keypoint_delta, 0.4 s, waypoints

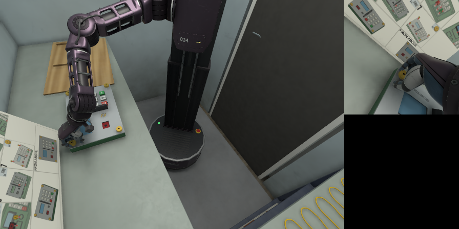R -338 600 332, 5 100 1, -91 5 -41, 17, tips 14 20 104, 15 63 106, 5 37 63, -8 34 55, -18 32 50. Base. Camera 1501, 5 77 64, 100 -7 0

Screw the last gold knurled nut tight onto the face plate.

R490501505485501498493498503t499499500i498494499m500500500r500500500l500500500 B500500499
